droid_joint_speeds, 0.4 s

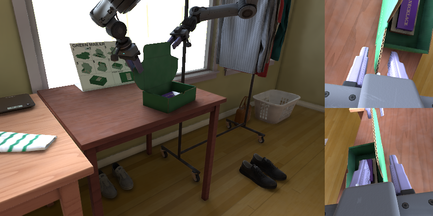R joints 20 38 -35 88 -66 10 16, 422 -97 277, -1 87 -50, 100 0 -3, 36. L joints 27 39 -45 86 -70 -14 18, 421 166 194, -3 -50 -87, -100 0 3, 36. Torso joints 725. Base. Camera -312 896 429, 57 -72 -39, -78 -62 1

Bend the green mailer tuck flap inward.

[0.00, 0.00, 0.00, 0.00, 0.00, 0.00, 0.00, 0.99, 0.00, 0.00, 0.00, 0.00, 0.00, 0.00, 0.01, 0.97, 0.000, 0.000, 0.000, 0.000]
